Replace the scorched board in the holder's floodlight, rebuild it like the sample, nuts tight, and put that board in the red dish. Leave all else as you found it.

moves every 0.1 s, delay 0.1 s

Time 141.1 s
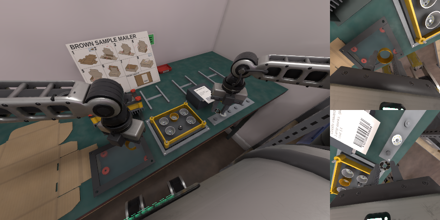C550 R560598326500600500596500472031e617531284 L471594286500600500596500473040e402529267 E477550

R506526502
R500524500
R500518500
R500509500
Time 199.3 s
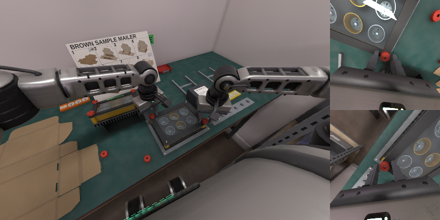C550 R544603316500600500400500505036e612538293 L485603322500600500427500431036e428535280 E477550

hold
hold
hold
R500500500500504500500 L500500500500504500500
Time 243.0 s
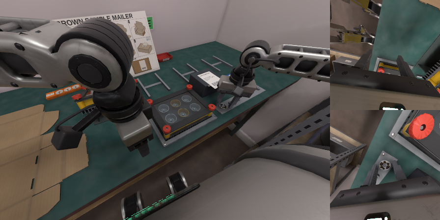C550 R564592328500600500404500528042e619530281 L483571278500600500446500584070e411512270 E477550

hold
R500500500500500500487
hold
hold
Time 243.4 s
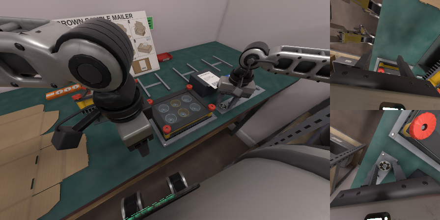C550 R564592328500600500404500528030e619530281 L483571278500600500446500584070e411512270 E477550

hold
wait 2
R500495500
R500488500
R500478500
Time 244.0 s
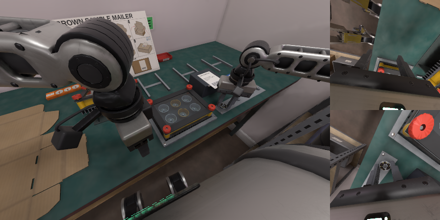C550 R564591328500600500404500528031e619530281 L483571278500600500446500584070e411512270 E477550

R500470500
R500466500
R501465501
R501465504
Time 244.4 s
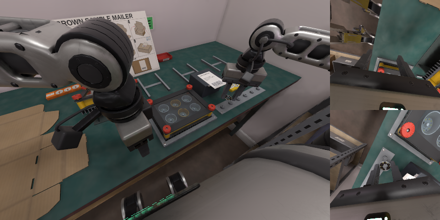C550 R564578328500600500404500528031e619529281 L483571278500600500446500584070e411512270 E477550

R502467511
R504473524
R506479534
R506486535
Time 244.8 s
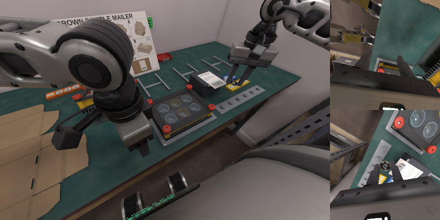C550 R565564335500600500404500528031e617529286 L483571278500600500446500584070e411512270 E477550

R505491529
R503496516
hold
hold
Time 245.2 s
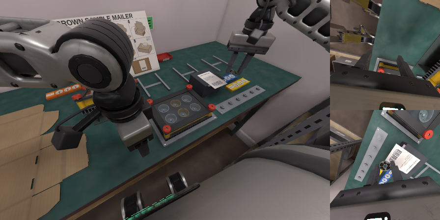C550 R567561345500600500404500528031e612530294 L483571278500600500446500584070e411512270 E477550

R500500500
hold
B500500506
B500500517
B500500529
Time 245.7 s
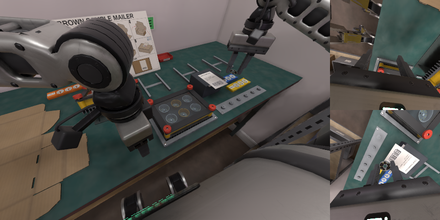C550 R567561345500600500404500528031e612530293 L483571278500600500446500584070e411512271 E477550

R499500501 B500500541
B500500551
L499500500 B500500560
R499500500 B500500567
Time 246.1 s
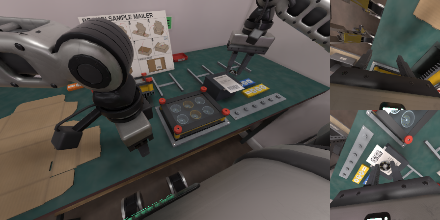C550 R567561345500600500404500528031e613530291 L483571278500600500446500584070e412512272 E477550

B500500572
B500500576
B500500578
B500500578
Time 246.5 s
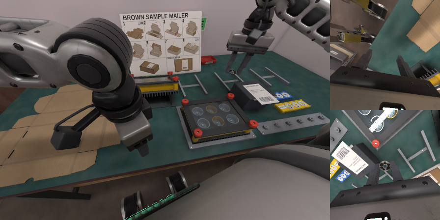C550 R567561345500600500404500528031e614530291 L483571278500600500446500584070e412512273 E477550

B500500575
B500500571
B500500565
B500500557
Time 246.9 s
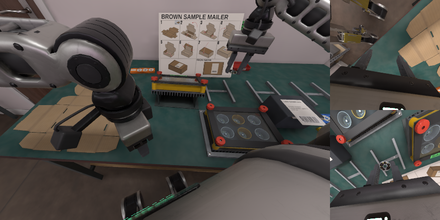C550 R567561345500600500404500528031e614530291 L483571278500600500446500584070e412512272 E477550

B500500547
B500500537
R501500500 B500500526
B500500514
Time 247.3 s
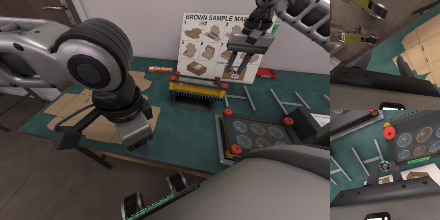C550 R567561345500600500404500528031e613530293 L483571278500600500446500584070e411512271 E477550

R502500499 L501500500
hold
hold
hold
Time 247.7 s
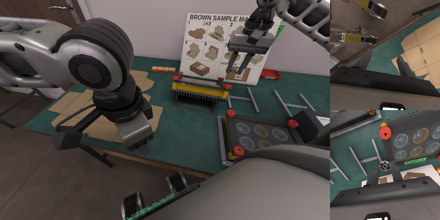C550 R567561345500600500404500528031e612530294 L483571278500600500446500584070e411512270 E477550

R506500502501500500500
R513500505503500499500
R524500509505500498500
R533500512508500498500
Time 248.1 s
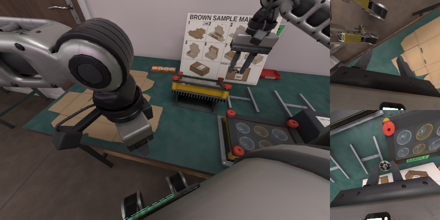C550 R571561346501600503404500528031e613530292 L483571278500600500446500584070e411512270 E477550

R544499516510500497500
R551499519512500496500
R555499521512500496500
R556499521513500496500
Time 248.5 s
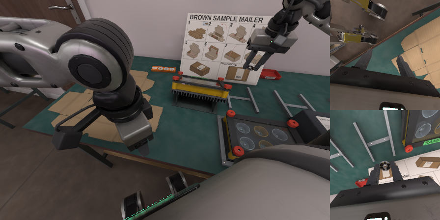C550 R591561354505598518404500528031e618529284 L483571278500600500446500584070e411512270 E477550

R556499520513500496500
R556499520513500496500
R557499521513501496500
R556499521513501496500e504502490
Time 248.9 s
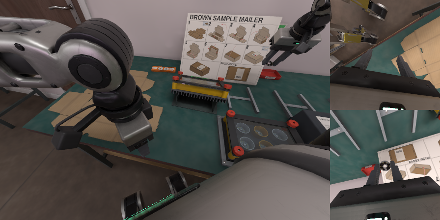C550 R615560363511593536404500528031e621527275 L483571278500600500446500584070e411512270 E477550

R555498521513500496500
R554499521513500497500
R549504521512500497500
R541509522511500496500
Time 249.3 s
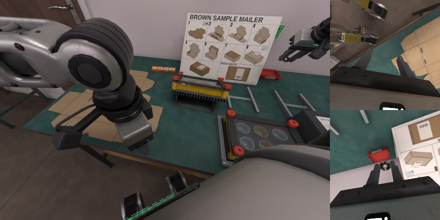C550 R639560371515584552404500528031e622527272 L483571278500600500446500584070e411512270 E477550

R530516523510500497500
R522522523508500498500
R514528523507500498500
R508531523506500498500
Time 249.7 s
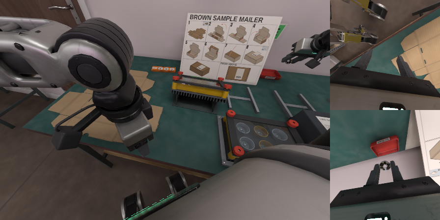C550 R651567381518576562404500528031e621528277 L483571278500600500446500584070e411512270 E477550

R504529521505500499500
R502525518504500499500
R502518512
R501511508502501500500
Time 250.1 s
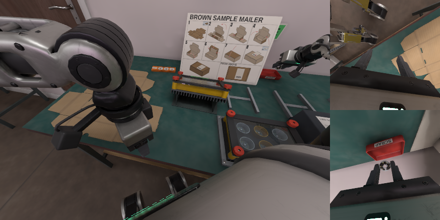C550 R653579389520571567404500528031e618531284 L483571278500600500446500584070e411512270 E477550

R500505504501501500500
R500502501
R500500500
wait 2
R499503502
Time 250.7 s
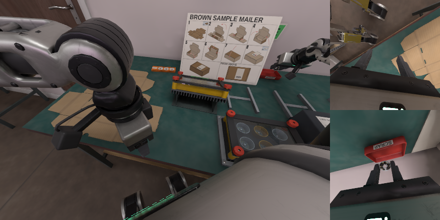C550 R654581390520571568404500529031e616532287 L483571278500600500446500584070e411512270 E477550

R499507504
R499511505
R499514505
R499515505
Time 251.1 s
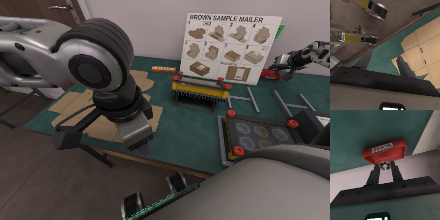C550 R653584392520571568404500529031e615533288 L483571278500600500446500584070e411512270 E477550

R500514503
R500511501
R500509500
R500506500
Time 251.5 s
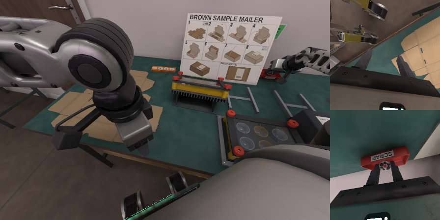C550 R653590393520571568404500529031e613535291 L483571278500600500446500584070e411512270 E477550

R500503500
hold
hold
R500500500500499500511
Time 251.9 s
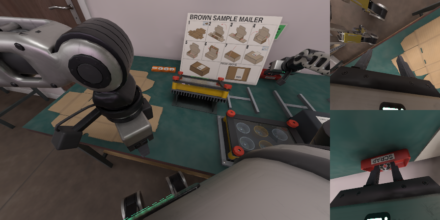C550 R653591393520571568404500529031e613536292 L483571278500600500446500584070e411512270 E477550

hold
R500499500500500500500
R499496498
R499492495
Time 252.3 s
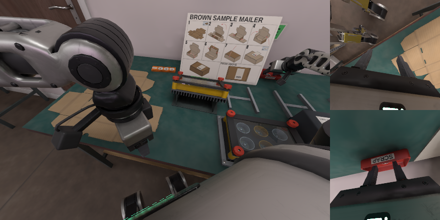C550 R653591393520571568404500528042e613536292 L483571278500600500446500584070e411512270 E477550

R498486492
R497481489500500500504
R495476483498500501500
R493474478496500501510
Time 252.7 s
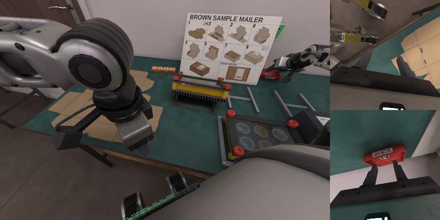C550 R652584389520571567404500528046e617532286 L483571278500600500446500584070e411512270 E477550

R491472471494500502500
R490471465492500503509e512493468
R489469461491500503500e509494469
R488470461491500503506
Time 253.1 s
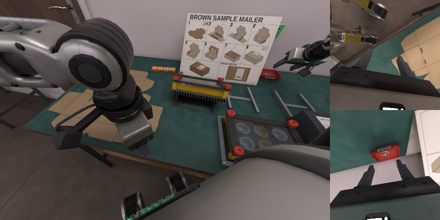C550 R649573378519576562404500529062e622528274 L483571278500600500446500584070e411512270 E477550

R489473464491500503500
R491478470492500503500
R493486481495499502500
R496493490497499501500
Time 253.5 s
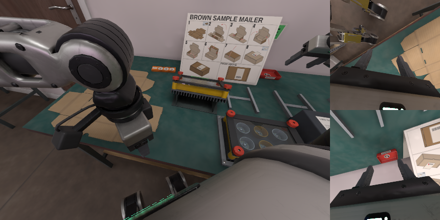C550 R644561361516584551404500529068e624525263 L483571278500600500446500584070e411512270 E477550

R498497497
R500499499
hold
hold
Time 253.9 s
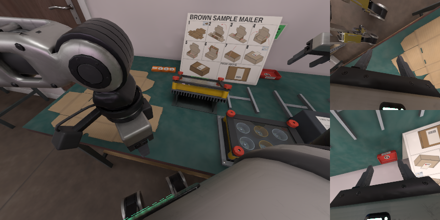C550 R643560360515585550404500528068e624525262 L483571278500600500446500584070e411512270 E477550

hold
hold
hold
hold
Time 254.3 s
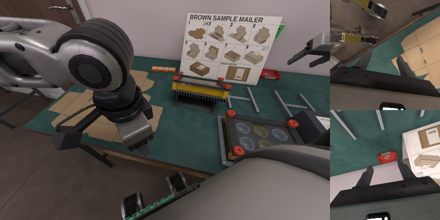C550 R643560360515585550404500528068e624525262 L483571278500600500446500584070e411512270 E477550

hold
hold
hold
hold
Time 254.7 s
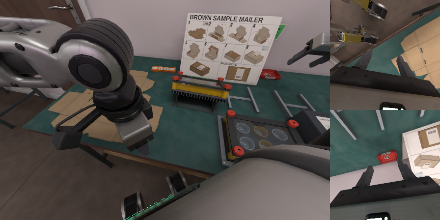C550 R643560360515585550404500528068e624525262 L483571278500600500446500584070e411512270 E477550

done
